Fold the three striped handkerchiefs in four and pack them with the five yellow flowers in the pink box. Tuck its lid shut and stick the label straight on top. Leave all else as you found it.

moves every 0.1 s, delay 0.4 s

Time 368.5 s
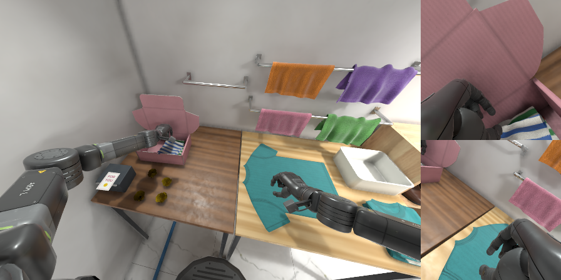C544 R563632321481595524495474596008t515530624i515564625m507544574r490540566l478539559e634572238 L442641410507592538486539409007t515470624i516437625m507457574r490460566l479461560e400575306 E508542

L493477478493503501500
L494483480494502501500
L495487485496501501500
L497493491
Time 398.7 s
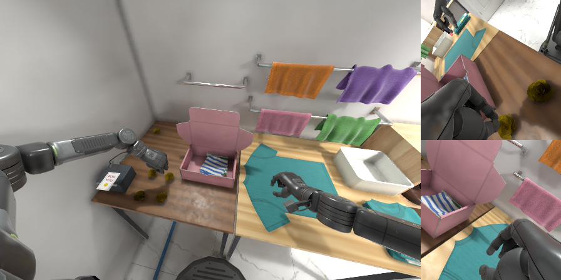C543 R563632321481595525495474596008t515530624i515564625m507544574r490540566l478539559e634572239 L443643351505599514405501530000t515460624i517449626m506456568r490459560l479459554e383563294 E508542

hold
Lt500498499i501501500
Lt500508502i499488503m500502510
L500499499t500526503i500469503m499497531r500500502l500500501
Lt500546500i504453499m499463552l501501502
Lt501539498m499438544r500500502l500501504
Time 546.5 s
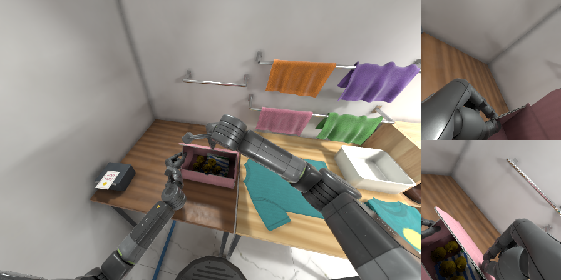C544 R502601351497598519483481597000t514539625i518551625m507544574r490540566l479539559e577589294 L468631366549509587587488452000t516462625i517448626m506455563r490457556l478459551e425632248 E508542

R500511493506500501500
R500512493507500501500r500500499
R500512493507500501500i500499499m500500499l500500499
R500513495507500501500t501505498i501496498m500500499r500500499
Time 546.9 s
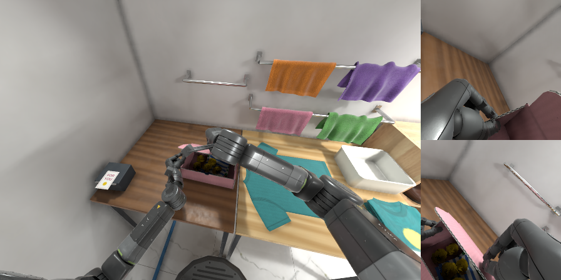C544 R501603348495596527483473595000t514540624i518551625m507544574r490540565l479539559e578593291 L468632366549510587587488453000t515462625i517448626m506455563r490457556l478459551e425632248 E508542

R500513497507500502500t501507497i501495497m500500497r500500497l500500498
R501514497506500502500t501506498i501496498m500500497l501500498
R501514498506500501500t500501499i500501499m500500497l501501498
R502514499506500501500r500501499
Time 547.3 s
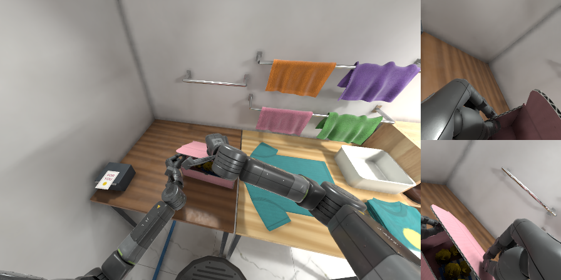C544 R500607345494593535484464592000t514541624i518551626m507544572r490540564l479539558e581597288 L468632366549510587587488452000t515462625i517449626m506455563r490457556l478459551e425632248 E508542

R501513499506500501500
R501511500505500501500t501505498i501496498
R501509500504500500500t502507497i502494497m500500498r500501498l500500498
Rt502507497i502494497m500500497r500500497
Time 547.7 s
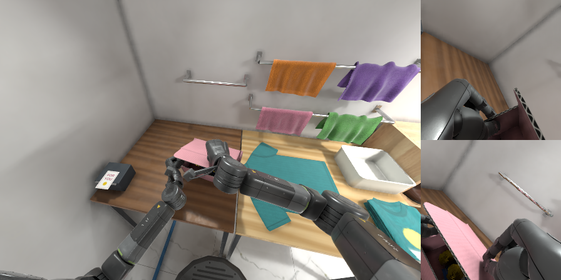C544 R500611345492590544485456588000t514541623i518551625m507544569r490540562l479540556e583601285 L468632366549510587587488452000t515462625i517449626m506455563r490457556l478459551e425632248 E508542

R501504500501500500500i501495497m500500497r500501497l500500498
Rt502506498i500496498m500500497r500501497l500501498
Rt501499500i498503500m500501498
Rm500501500r499500500l500501500
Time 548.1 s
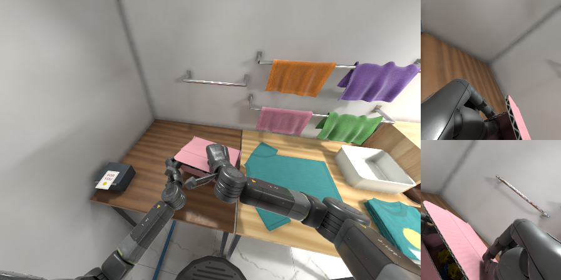C544 R500615345491586550485449585000t513542622i519550625m507544568r490541561l479541555e584604281 L468632366549510587587488453000t514462625i517449626m506455563r490457556l478459551e425632248 E508542

Rt501501499i499501499m500500503r500500502l500499502
R500500501499501500500t502505498i501496498m500500502r500500501l500499501 L500499500e504501497
R500499501498501499500i502496498m500500499r500501499l500500499 Le508502495
R500496501497500499500t502505498i501497498 L500500500
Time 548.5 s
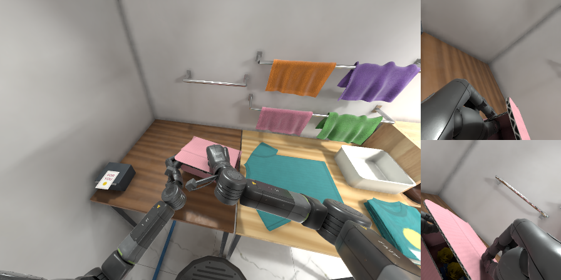C544 R500615345491585551485448584000t512542622i520550625m507544564r490542557l478541552e584605281 L468632366549510587587488453000t514462625i517449626m506455563r490457556l478459551e425632248 E508542

R501495500497500499500t501499500i499504500 Le507502495
R501493500497500500500i499505501m500500501r500500501l501500501e500493506 L500501499
R500493499497500500500t501499500m500500502r500499502l501499502 L501501499
R500493500497500500500m500500503r500499502
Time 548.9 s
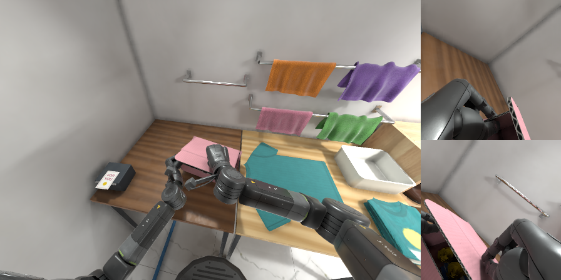C544 R500615345491586550485449585000t512542621i521548625m507544565r490542558l478541553e584604281 L468631366549510587587488452000t514462625i517449626m506455563r490457556l478459551e426633247 E508542

R500493499497500499500i500503500r500499502 L501500500
R501493500497501499500i500503500l500500501
R500492500497500499500i500503500 L500501500
R500493500497500500500t501501500i500503500
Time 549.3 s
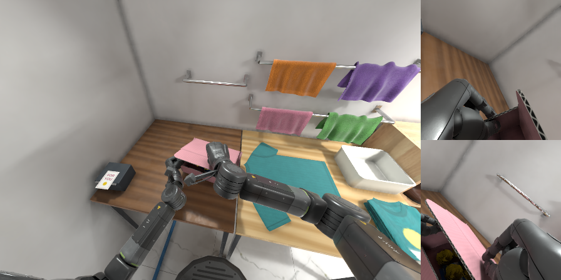C544 R500613345492588546485453587000t512540621i520550625m507544566r490542559l479541553e584602283 L468632366549510587587488453000t515462625i517449626m506455563r490457556l478459551e428633246 E508542

R500492500497500500500i500503500m500499501 L500501499
R501493499497500499500
R501492500497500499500 L501501499
R501493500497500499500
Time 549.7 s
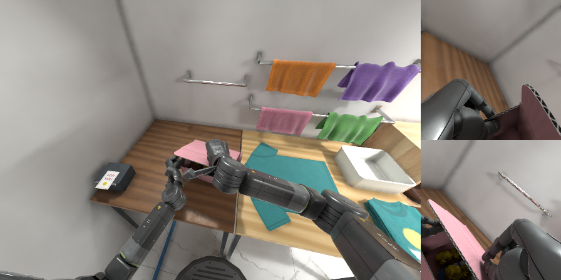C544 R500610345493590542485457589000t512540621i520550625m507544567r490541560l478540555e582600285 L468633366549510587587488452000t515462625i517449626m506455563r490457556l478459551e428633246 E508542

R500493501497500500500
R500493500497500500500i499502500 L500500499
R500493500497500500500
R500492500497500499500t502502500 L500501499
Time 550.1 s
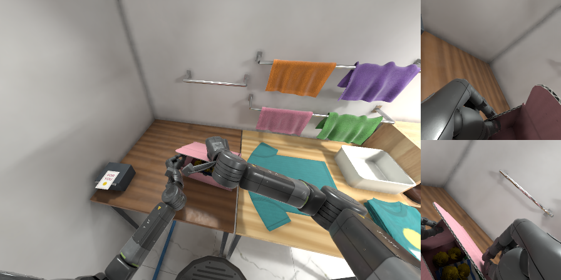C544 R500608345494592539484461591000t512540622i520550625m507543568r490541560l478540555e581598287 L468633366549510587587488453000t515462625i517449626m506455563r490457556l478459551e429633246 E508542

R501493500497500499500
R501493500497500499500 L500502499
R501494501497500500500
R500495501
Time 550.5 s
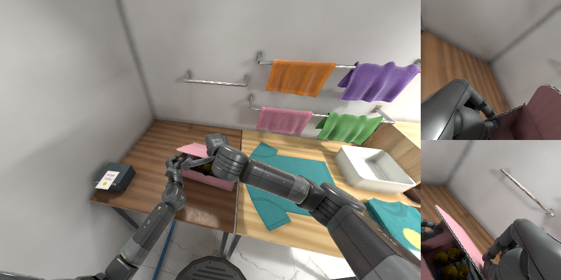C544 R500606345494594535484465592000t512540622i519549625m507543568r490541560l478540555e580597289 L468633366549510587587488453000t516462625i517449626m506455563r490457556l478459551e429633245 E508542

R500497501499500500500
R500498500
hold
hold
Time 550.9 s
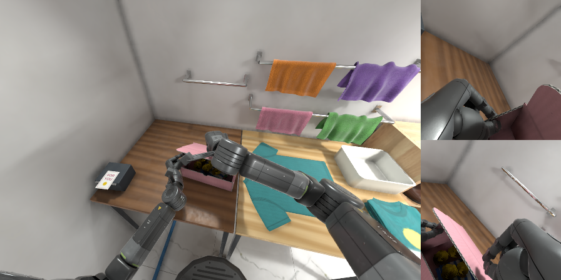C544 R500603345494595531484469594000t512540622i519549625m507543568r490541560l478540555e579595290 L468634366549510587587488453000t516462625i517449626m506455563r490457556l478459551e429633246 E508542

hold
L501500499
Ri500503500 L501499500
L501498500
L501497500
L501496500
R501499499 L500496500
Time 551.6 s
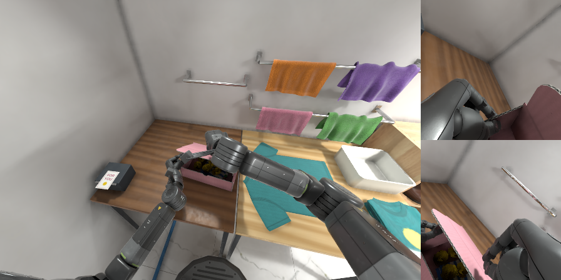C544 R500603345495595530484469594000t512540622i519549625m507543568r490541560l478540555e579594291 L468634366549510587587488453000t516462625i517449626m506455563r490457556l478459551e429633245 E508542

L500497500
hold
hold
hold
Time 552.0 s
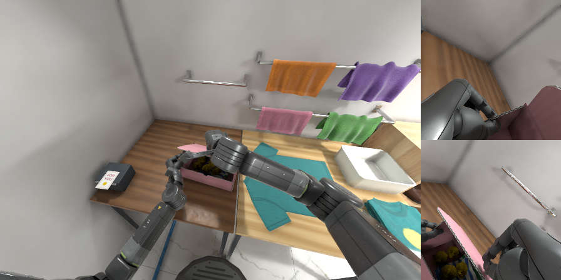C544 R500603345495595530484469594000t513540622i519549625m507543568r490541560l478540555e579594291 L468633366549510587587488453000t516462625i517449626m506455563r490457556l478459551e429633246 E508542

hold
hold
L501499500
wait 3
Lt501493498i500504499
Lt500501500i500499500
hold
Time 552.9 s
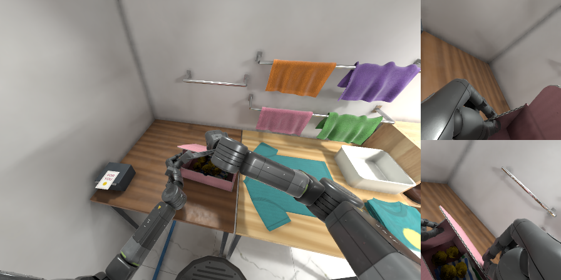C544 R501603345495595530484469594000t513540622i519550625m507543568r490541560l478540555e579594291 L468633366549510587587488453000t516462625i517448626m506455563r490457556l478459551e429633246 E508542

Lt500501500i500498501
Lt501501500i500497501
Lt500502500i499495501
Rt501502499 Lt500508499i498487499m500501504r500502503l500501502
Lt500510499i498484500m500500506r500503504l501502505
Lt500506499i499488499m500501504r500502506l500501504
Li499496500m500502504
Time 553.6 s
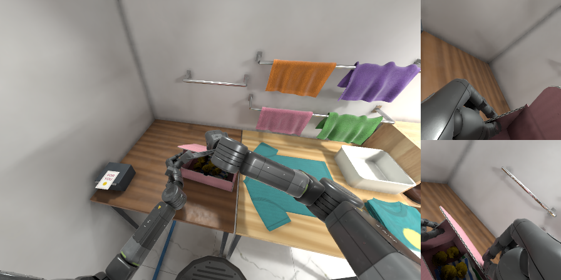C544 R501603345495595530484469594000t513540622i519550625m507543568r490541560l478540555e579594291 L468633366549510587587488453000t515465625i517448626m506455563r490457556l478459551e429633246 E508542

Lt500499500m500501504l500500502
Lm500501504r500500502
Lr500500502
Lm500499502r500500502l500500502
